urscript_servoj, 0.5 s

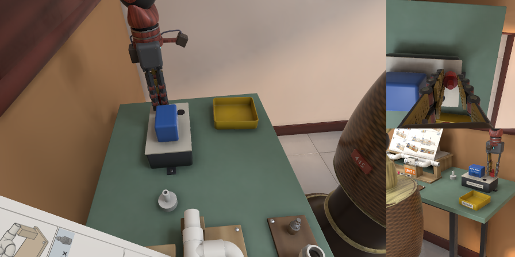R joints 20 40 21 73 0 46 -23, 680 -236 101, -1 0 -100, 5 -100 0, 25. Torso joints 267. Camera 623 277 474, -4 -71 -70, -99 11 -5
servoj([0.3483, 0.7049, 0.3636, 1.2700, -0.0054, 0.8039, -0.3934])
rq_move(206)
set_torso([0.267])

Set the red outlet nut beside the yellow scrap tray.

servoj([0.3926, 0.5616, 0.4085, 1.4138, -0.0028, 0.7524, -0.3956])
rq_move(255)
